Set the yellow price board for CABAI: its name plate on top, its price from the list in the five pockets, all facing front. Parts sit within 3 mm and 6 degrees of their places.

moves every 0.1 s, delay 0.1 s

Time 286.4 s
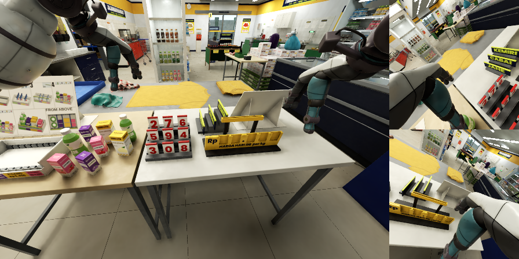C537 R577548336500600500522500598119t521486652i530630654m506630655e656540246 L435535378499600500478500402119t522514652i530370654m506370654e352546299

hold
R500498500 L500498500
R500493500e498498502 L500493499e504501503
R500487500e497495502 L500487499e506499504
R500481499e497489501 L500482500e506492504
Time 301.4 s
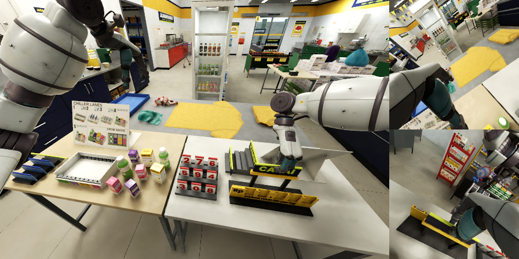C537 R588610336502600499482499402003t521546653i530568655m505570655e640518276 L439538391499600500478500403119t522514652i530370654m506370654e366562315

R501501500
hold
Rt503515495i499488495
R502502499501500502500t503511497i499490496m501496498
R502504499501500504500t502509498i499492497
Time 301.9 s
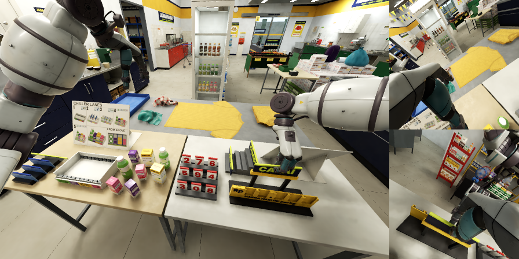C537 R588610336502600500482500402003t521546653i530568655m505570654e640518275 L439538391499600500478500403119t522514652i530370654m506370654e366562315

R502504499t502507498i500494498m501497499
R501503500t502506498i500495498m500498499
R500502500500500501500
Rt501505499i500496499m500499499
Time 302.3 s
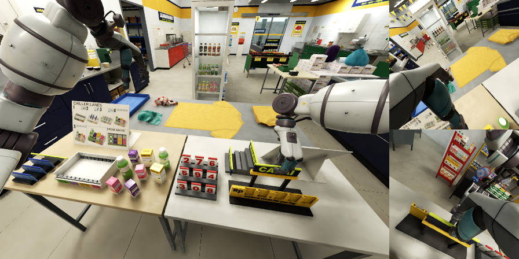C537 R588611336498600500482500402004t522545653i530568655m506570654e641519274 L439538392499600500478500403119t522514652i530370654m506370654e366562316

Rt500504499
Ri500497499
Rm500499500
hold
Rt501503499i500498499
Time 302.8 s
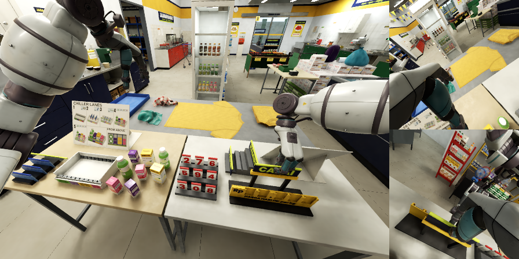C537 R588611336498600500482500402005t521544654i530569655m506570655e641519274 L439538392499600500478500403119t522514652i530370654m506370654e366562316

Rt500501500i500499500m500499500
Rt500499500i500500501m500500499
Ri500501500m500501499
R500501500t500499500
Rt500499500i500502499m500502500
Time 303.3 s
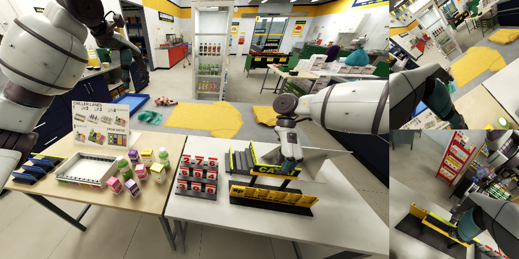C537 R588611336498600500482500402007t521543654i530570655m506571654e641520274 L439538391499600500478500403119t522514652i530370654m506370654e366562315

Rt500497500i500503500m500504501
Rt500494500i500508500m500507501
Ri500508500m500507501
Rm500504500
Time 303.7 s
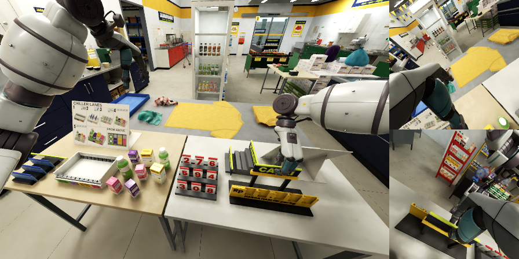C537 R588611336498600500482500402018t521538654i530576655m506577655e641520274 L439538391499600500478500403119t522514652i530370654m506370654e366562315

Ri499503500
hold
hold
R500497500
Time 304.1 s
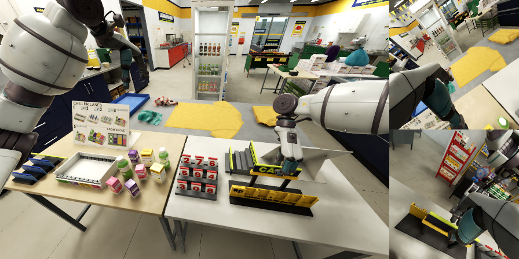C537 R588611336498600500482500402022t521537654i530579655m506579655e641520274 L439538391499600500478500403119t522514652i530370654m506370654e366562315

R500494500e499493499
R500490500
R498485500
R488472501501500500500
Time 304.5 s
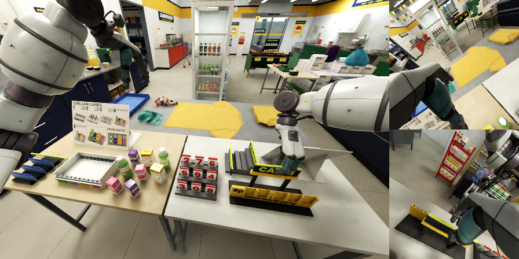C537 R588607336498600500482500402022t521537654i530579655m506579655e641517273 L439538391499600500478500403119t522514652i530370654m506370654e366562315

R475463503
R459474504501500499500e483484515
R446491505501499499500e476489525
R439500506501499499500e470493530
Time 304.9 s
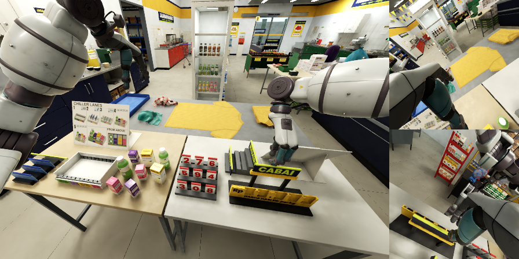C537 R571597338499600502482502402022t521537654i530579655m506579655e634511280 L439538392499600501478500403119t522514652i530370654m506370654e366562316

R440502507
R441500507501500500500
R441501506502500501500
R441500506502500501500e464498528
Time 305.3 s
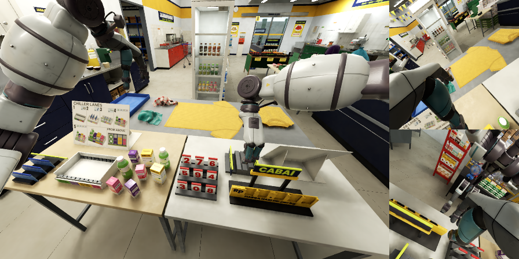C537 R545597340501600504483504402022t521537654i530579655m506579655e620510292 L439538392499600500478500403119t522514652i530370654m506370654e366562315

R442503505501499500500e462498527
R449513505502499500500e466504524
R459522505e471510521
R475529503
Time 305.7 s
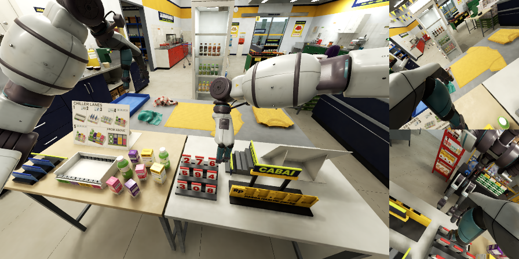C537 R523602343502600506484506401022t521537654i530579655m506579655e605511303 L439538392499600500478500403119t522514652i530370654m506370654e367562315

R488533501501500501500
R496534500
R499530500
R500525500501500500500
